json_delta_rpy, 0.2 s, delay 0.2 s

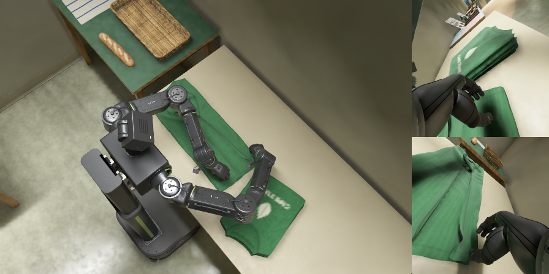R 518 -255 59, 0 -4 -100, 37 93 -4, 34, tips 13 16 104, 18 63 105, 3 63 105, -10 63 102, -23 65 92. L 314 -227 65, -1 4 -100, -36 93 5, 36, tips 12 -15 104, 18 -63 106, 3 -64 105, -11 -64 102, -23 -66 92. Base. Camera -84 -728 2030, 23 33 -92, 77 -64 -4

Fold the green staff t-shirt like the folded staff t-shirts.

{"right": {"position": {"x": -0.1, "y": 0.5, "z": -1.9}, "rotation": {"roll": -0.6, "pitch": 0.5, "yaw": 3.8}}, "left": {"position": {"x": -1.5, "y": -8.6, "z": -2.4}, "rotation": {"roll": 0.3, "pitch": 0.2, "yaw": -3.3}}}
